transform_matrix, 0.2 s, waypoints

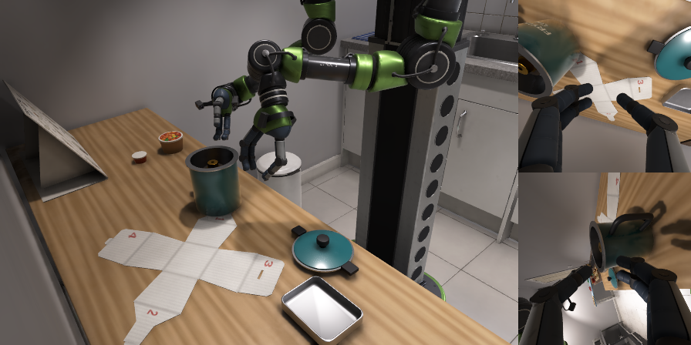R 422 -226 984, 61 72 -34, -22 -27 -94, 34, tips 0 -26 145, 12 25 147, -12 25 146. L 474 32 988, 37 -8 -93, -15 98 -14, 34, tips 0 26 145, 12 -25 146, -12 -25 146. Base. Camera 908 677 1440, -48 -71 -51, -80 59 -7
right matrix: 0.764 -0.219 0.607 0.422 -0.646 -0.266 0.716 -0.226 0.005 -0.939 -0.345 0.984; gripper: 0.034; thumb: 0.000 -0.026 0.145; index: 0.012 0.025 0.147; middle: -0.012 0.025 0.146
left matrix: -0.916 -0.151 0.371 0.474 -0.193 0.978 -0.077 0.032 -0.351 -0.142 -0.925 0.988; gripper: 0.034; thumb: 0.000 0.026 0.145; index: 0.012 -0.025 0.146; middle: -0.012 -0.025 0.146
base: 0.000 0.000 0.000

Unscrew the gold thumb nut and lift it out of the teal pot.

right matrix: 0.764 -0.219 0.607 0.422 -0.645 -0.266 0.716 -0.226 0.005 -0.939 -0.345 0.984; middle: -0.012 0.025 0.147
left matrix: -0.946 0.163 0.280 0.479 0.148 0.986 -0.074 0.004 -0.289 -0.029 -0.957 0.999; middle: -0.012 -0.025 0.147
